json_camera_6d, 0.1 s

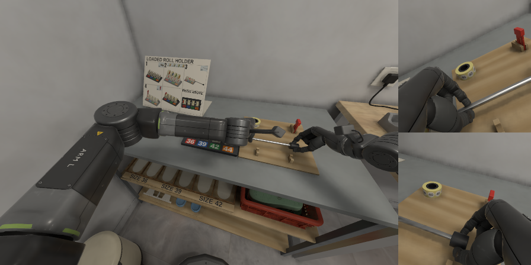R 370 50 508, -40 48 78, 29 -75 60, 11, tips 15 28 124, 15 64 125, 7 44 63, -10 43 56, -22 41 51. L 213 22 549, 36 57 74, -28 82 -50, 0, tips 15 -37 124, 17 -57 125, 7 -45 62, -10 -43 56, -22 -42 51. Base. Camera 1268, -4 -74 -67
{"right": {"position": [0.370, 0.050, 0.508], "rotation": [-0.870, -0.465, -0.163, 0.287, -0.747, 0.600], "gripper": 0.011, "thumb": [0.015, 0.028, 0.124], "index": [0.015, 0.064, 0.125], "middle": [0.007, 0.044, 0.063], "ring": [-0.010, 0.043, 0.056], "little": [-0.022, 0.041, 0.051]}, "left": {"position": [0.213, 0.022, 0.549], "rotation": [0.889, 0.023, -0.457, -0.276, 0.823, -0.496], "gripper": 0.000, "thumb": [0.015, -0.037, 0.124], "index": [0.017, -0.057, 0.125], "middle": [0.007, -0.045, 0.062], "ring": [-0.010, -0.043, 0.056], "little": [-0.022, -0.042, 0.051]}, "base": [0.000, 0.000, 0.000]}

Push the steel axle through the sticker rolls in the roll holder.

{"right": {"position": [0.364, 0.048, 0.509], "rotation": [-0.870, -0.465, -0.163, 0.287, -0.747, 0.600], "gripper": 0.000, "thumb": [0.016, 0.041, 0.121], "index": [0.017, 0.052, 0.123], "middle": [0.007, 0.044, 0.063], "ring": [-0.010, 0.042, 0.056], "little": [-0.021, 0.041, 0.051]}, "left": {"position": [0.207, 0.020, 0.550], "rotation": [0.890, 0.023, -0.456, -0.276, 0.823, -0.497], "gripper": 0.000, "thumb": [0.016, -0.047, 0.120], "index": [0.018, -0.047, 0.122], "middle": [0.007, -0.045, 0.062], "ring": [-0.010, -0.043, 0.055], "little": [-0.022, -0.042, 0.051]}, "base": [0.000, 0.000, 0.000]}
